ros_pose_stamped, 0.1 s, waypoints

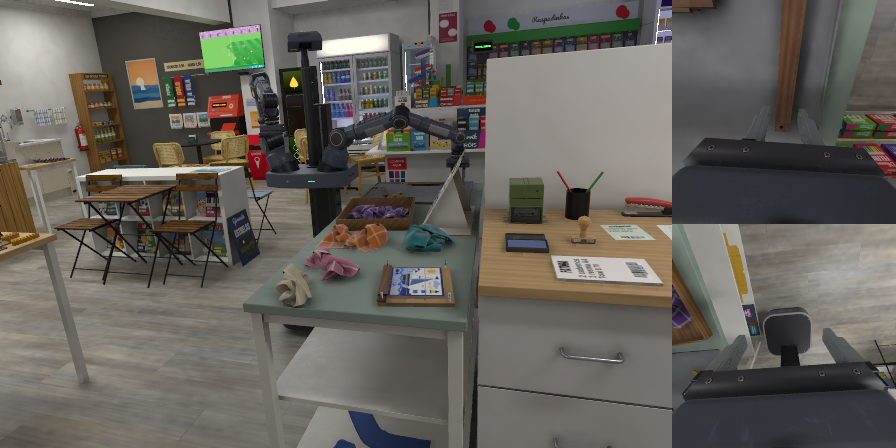R 446 5 306, 0 0 -100, 0 -100 0, 110. L -11 793 57, 0 0 -100, 7 100 0, 40. Base. Camera 2414 980 576, -90 -32 -28, -31 95 -8
right_pose: {position: {x: 0.4457, y: 0.0045, z: 0.3057}, orientation: {x: 1.000, y: 0.000, z: -0.001, w: 0.001}}
right_gripper: {position: 0.1100}
left_pose: {position: {x: -0.0112, y: 0.7932, z: 0.0569}, orientation: {x: 0.036, y: 0.999, z: -0.001, w: 0.001}}
left_gripper: {position: 0.0399}
base: {forward: 0.0000, left: 0.0000, turn_left: 0.000}

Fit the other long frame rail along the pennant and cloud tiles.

right_pose: {position: {x: 0.4466, y: 0.0051, z: 0.3061}, orientation: {x: 1.000, y: 0.000, z: 0.000, w: 0.000}}
left_pose: {position: {x: -0.0554, y: 0.7996, z: 0.0569}, orientation: {x: 0.033, y: 0.999, z: -0.001, w: 0.003}}
base: {forward: -0.0004, left: 0.0000, turn_left: 0.000}
